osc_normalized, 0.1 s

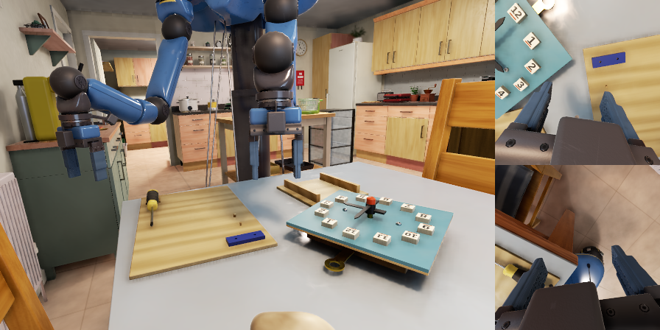R 590 -149 103, 0 0 -100, 0 -100 0, 94. L 531 342 127, 11 4 -99, 39 -92 1, 71. Base. Camera 1005 506 267, -88 -42 -24, -42 91 -5

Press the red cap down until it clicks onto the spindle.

[0.000, 0.000, 0.000, 0.000, 0.000, 0.000, -1.00, 0.002, -0.006, -0.005, 0.001, 0.007, -0.002, -0.50, 0.000, 0.000, 0.000]
